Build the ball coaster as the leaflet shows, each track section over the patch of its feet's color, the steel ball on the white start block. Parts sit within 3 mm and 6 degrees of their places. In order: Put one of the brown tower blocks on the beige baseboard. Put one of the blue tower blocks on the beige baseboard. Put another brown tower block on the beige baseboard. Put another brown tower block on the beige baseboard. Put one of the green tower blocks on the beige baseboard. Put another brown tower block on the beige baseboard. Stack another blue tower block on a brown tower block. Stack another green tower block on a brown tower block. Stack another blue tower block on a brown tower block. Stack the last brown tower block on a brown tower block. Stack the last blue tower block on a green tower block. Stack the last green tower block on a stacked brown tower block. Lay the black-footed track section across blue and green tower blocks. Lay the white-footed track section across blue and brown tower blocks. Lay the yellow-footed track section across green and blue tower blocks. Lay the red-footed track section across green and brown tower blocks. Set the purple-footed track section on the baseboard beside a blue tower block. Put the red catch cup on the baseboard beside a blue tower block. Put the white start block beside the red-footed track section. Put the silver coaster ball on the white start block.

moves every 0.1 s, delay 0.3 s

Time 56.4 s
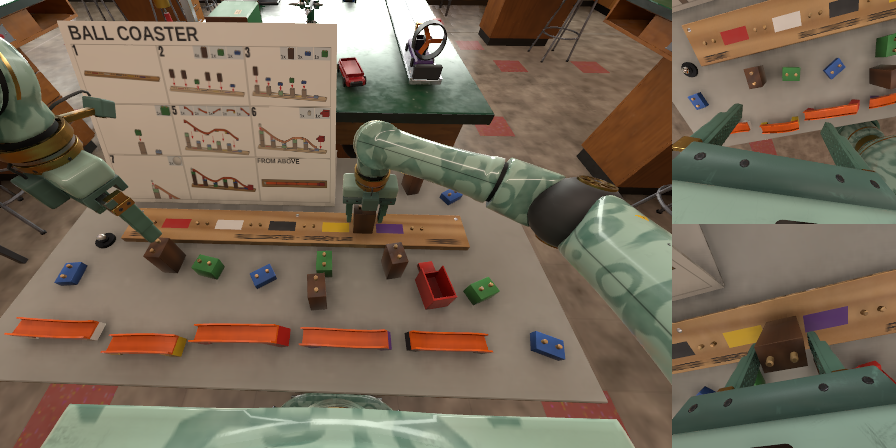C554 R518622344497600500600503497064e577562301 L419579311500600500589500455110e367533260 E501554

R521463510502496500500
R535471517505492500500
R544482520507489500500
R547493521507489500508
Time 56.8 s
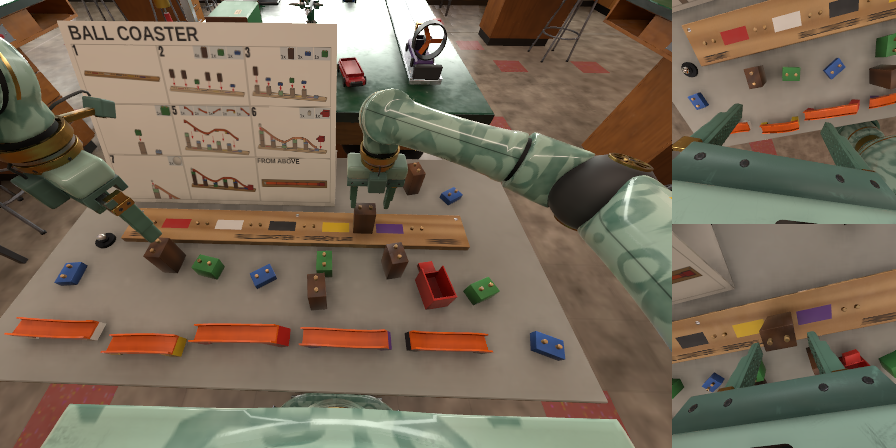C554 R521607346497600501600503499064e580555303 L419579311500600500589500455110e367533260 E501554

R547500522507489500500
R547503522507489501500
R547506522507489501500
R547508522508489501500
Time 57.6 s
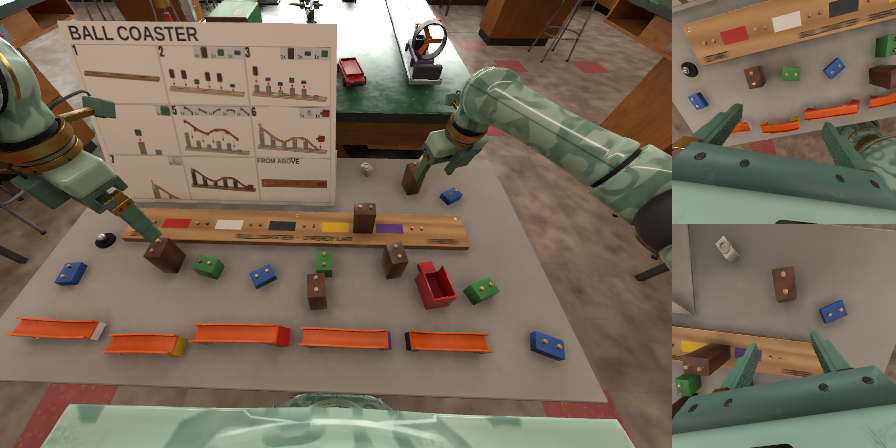C554 R561604365491597522595501532072e603556293 L419579311500600500589500455110e367533260 E501554

R532532514507491502500
R522535510505494502500
R511530506503497501500
R502522502
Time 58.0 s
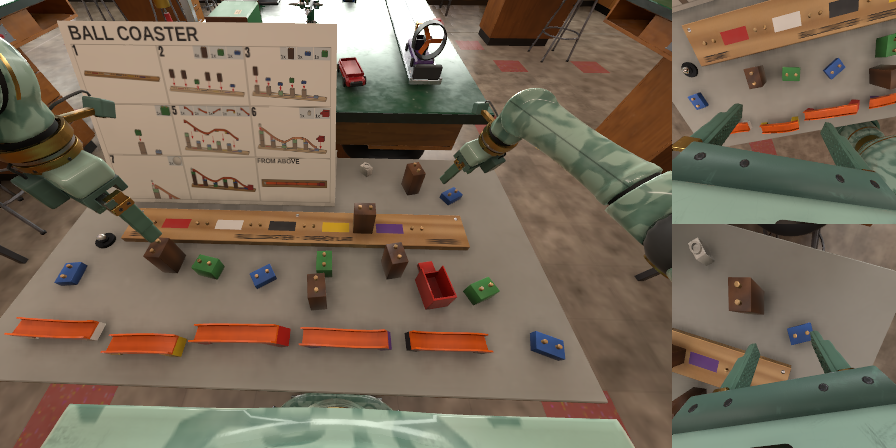C554 R579614374483594530588501547072e607561288 L418579311500600500589500455110e367533260 E501554

R499512500
hold
hold
hold
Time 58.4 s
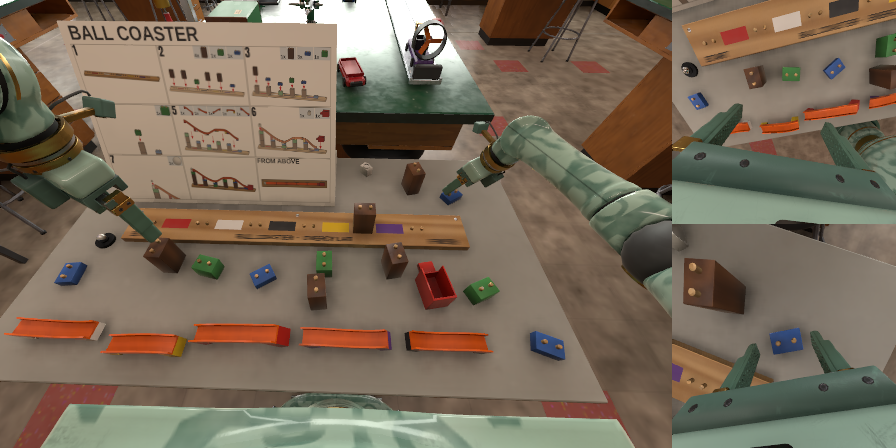C554 R584626376481593532586500551072e604566287 L419579311500600500589500455110e367533260 E501554

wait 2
R500504500
R500510500
R499515500501501501500
R499517500
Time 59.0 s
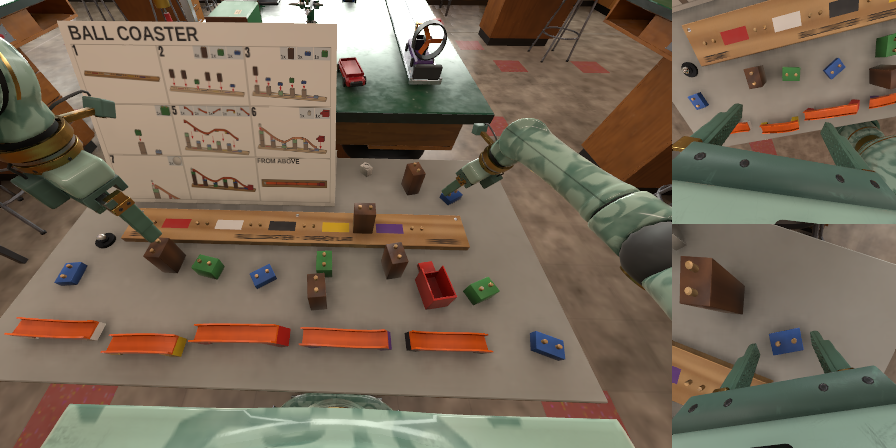C554 R584626376481593532586500551072e604566287 L419579311500600500589500455110e367533260 E501554

R500514500
R500510500
R500506500
hold
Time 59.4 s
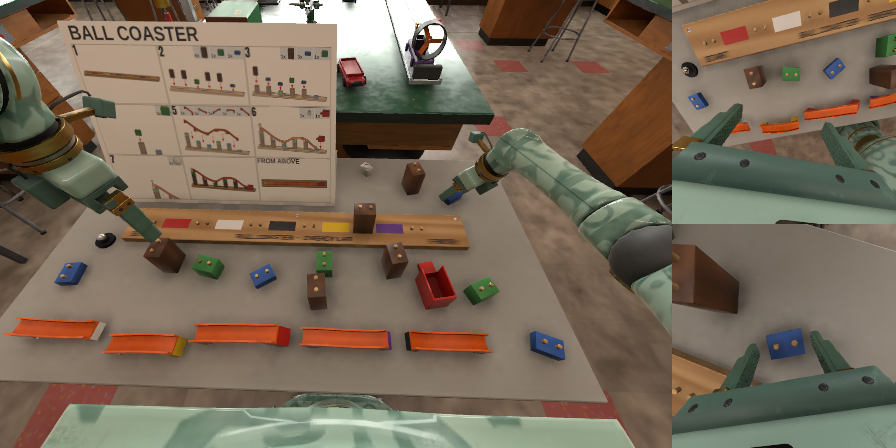C554 R584632376480592533586500550072e602569287 L419579311500600500589500455110e367533260 E501554

hold
R500499499500500500464
hold
hold
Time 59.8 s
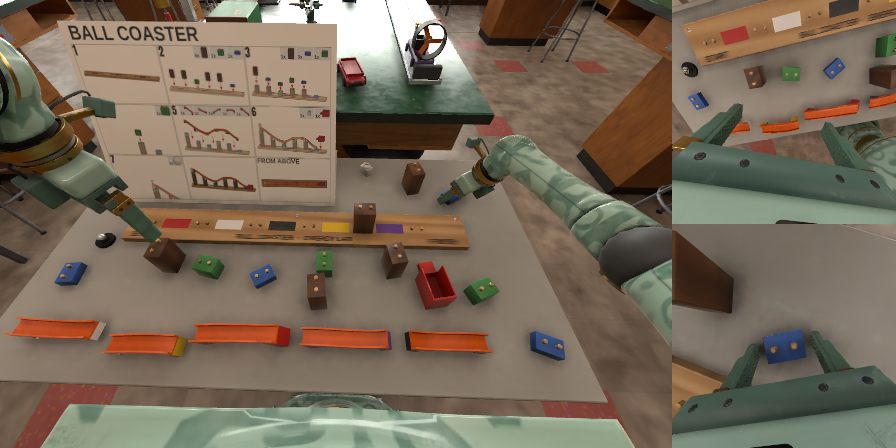C554 R584635377480592533587500550072e600570288 L419579311500600500589500455110e367533260 E501554

hold
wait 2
R500491499
R498482498500501500500
R489478489500506500500
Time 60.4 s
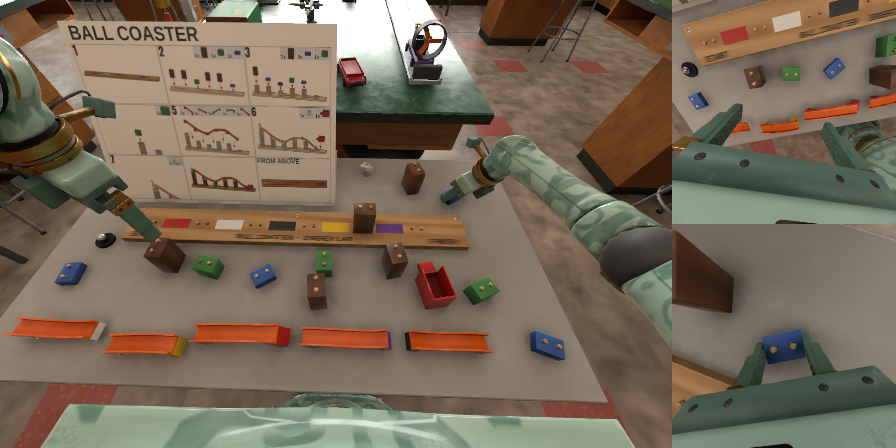C554 R584635377480592533587500550049e600570288 L419579311500600500589500455110e367533260 E501554

R478480477500512500500
R470487469500516500500
R466493466499517500500
R464496465499518500500
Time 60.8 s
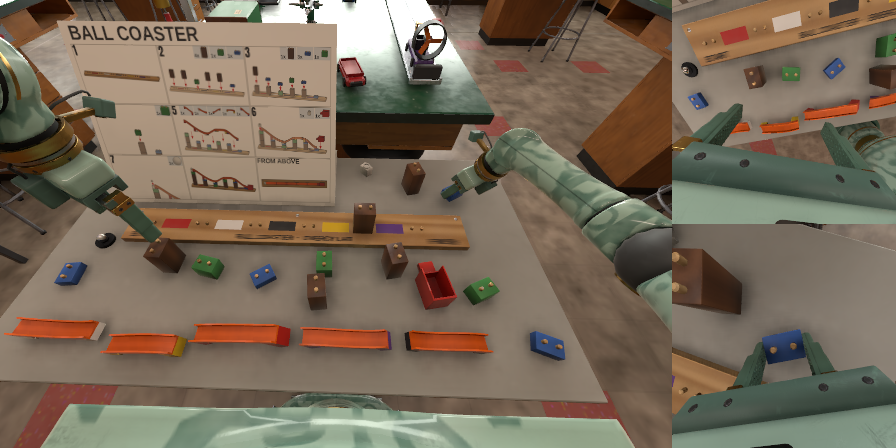C554 R582629374482592534589500547049e605568285 L418579311500600500589500455110e367533260 E501554

R464497465499519500500
R465497465499518500500
R468498468500516500500
R477502477500511500500
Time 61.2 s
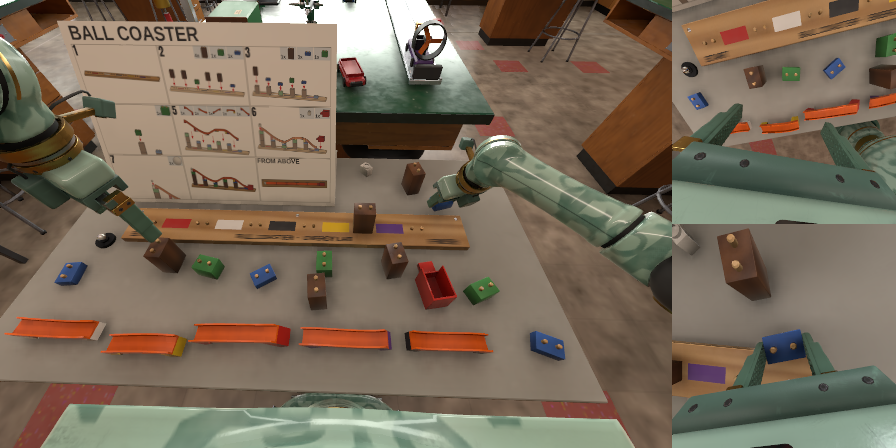C554 R568624360492592538597500522049e611569279 L419579311500600500589500455110e367533260 E501554

R486505486499506500500
R493505494
hold
hold
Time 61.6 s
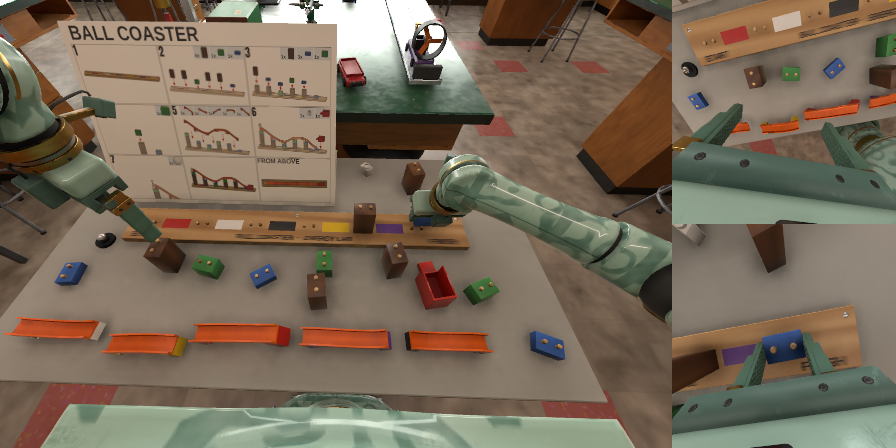C554 R555624347500592538600500499049e609572279 L419579311500600500589500455110e367533261 E501554

hold
hold
R501503500501501501500
R501507500
R501507500501501501500
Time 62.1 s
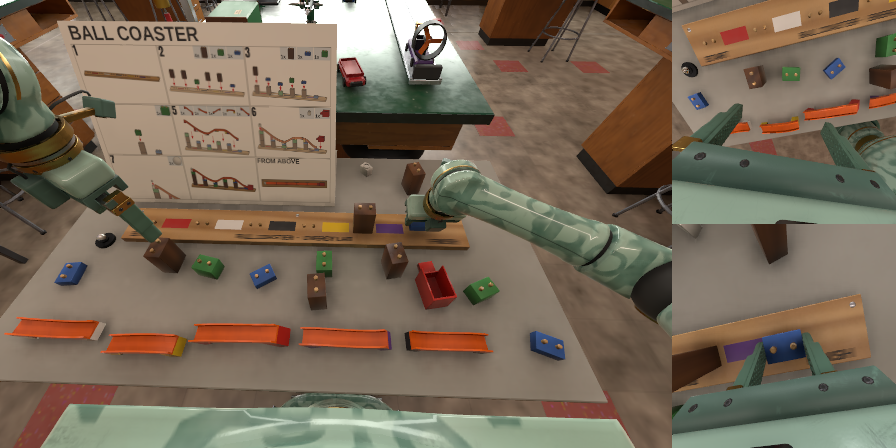C554 R553625346501593537600500497049e608573279 L419579311500600500589500455110e367533260 E501554

R500505500
R500505500
R500506499
R500505499
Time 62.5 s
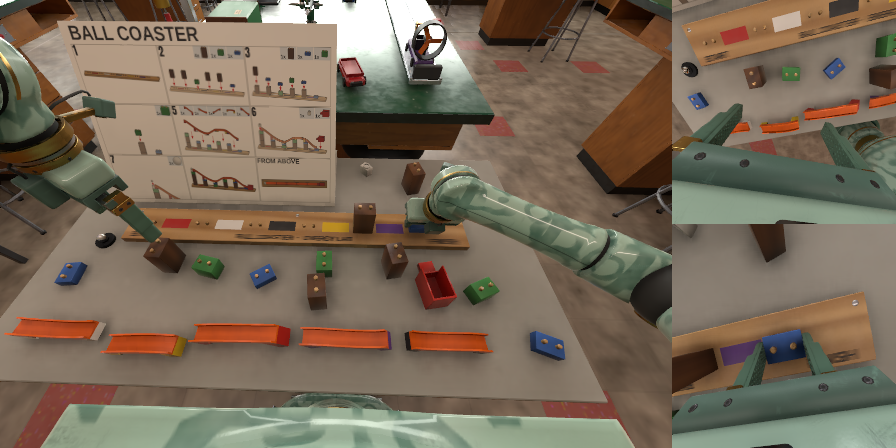C554 R553628346500592538600501496049e608574278 L419579311500600500589500455110e367533260 E501554

R500504500
hold
R500502500
hold
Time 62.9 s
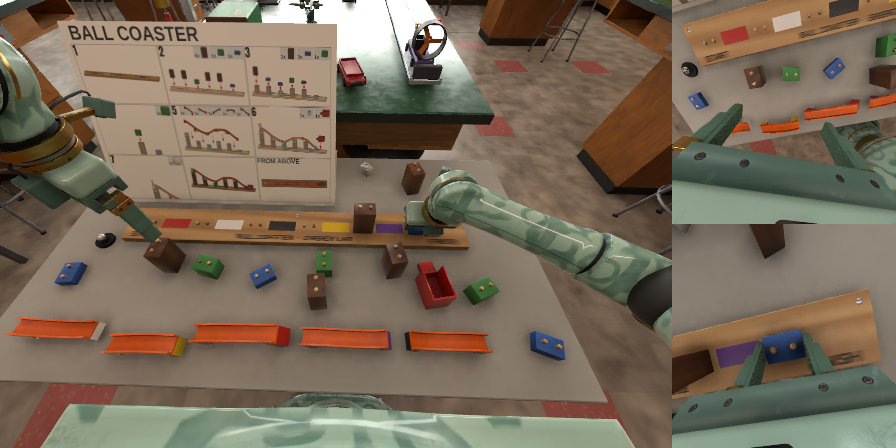C554 R553631346500592538600502496049e608576278 L418579311500600500589500455110e367533260 E501554

hold
R500501500
R500501500500500500514
hold
R500500500
hold
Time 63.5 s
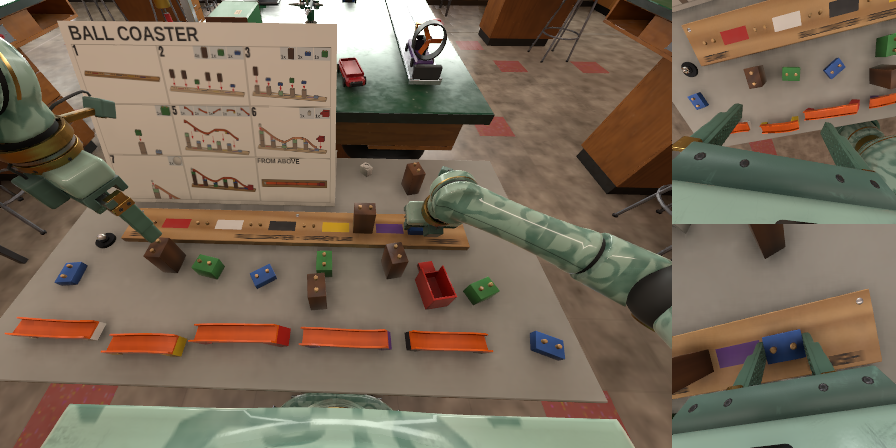C554 R553631346500592538600502496050e608576278 L419579311500600500589500455110e367533261 E501554

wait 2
R500491500
R500481503500499500500
R501473515500497500500
R502470528499495500500
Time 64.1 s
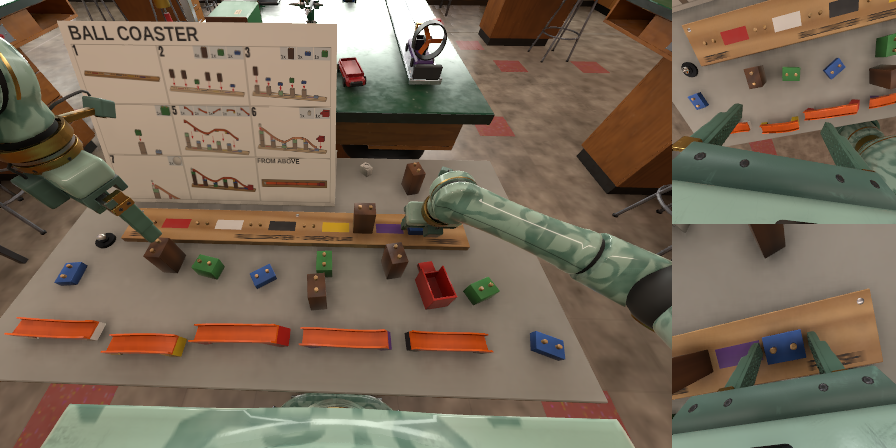C554 R553631346500592538600502496063e607576278 L419579311500600500589500455110e367533260 E501554

R503472539499493499500
R503474545500493499494
R503476547500493499500
R503478548500492500500
